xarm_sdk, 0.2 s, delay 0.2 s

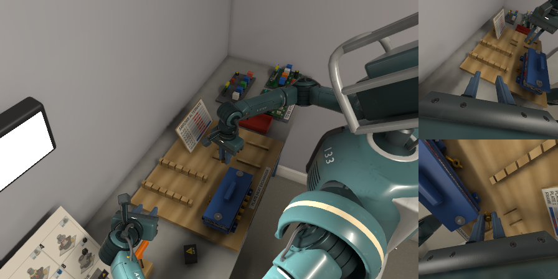R 450 -66 114, 1 0 -100, 99 -11 1, 16. L 489 270 166, 37 -74 -56, -89 -45 0, 34. Base. Camera 69 565 946, 41 -57 -71, -80 -60 2
right.set_servo_cartesian([449.5, -66.3, 114.5, 179.4, 0.1, 83.5])
right.set_gripper_position(123)
left.set_servo_cartesian([489.5, 269.8, 165.5, -179.8, -56.0, -63.5])
left.set_gripper_position(264)
base.move(0.0, 0.0, 0.0)

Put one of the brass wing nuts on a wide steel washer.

right.set_servo_cartesian([384.5, -60.4, 126.8, 179.9, 0.2, 83.5])
right.set_gripper_position(0)
base.move(-0.1, 0.1, 0.0)
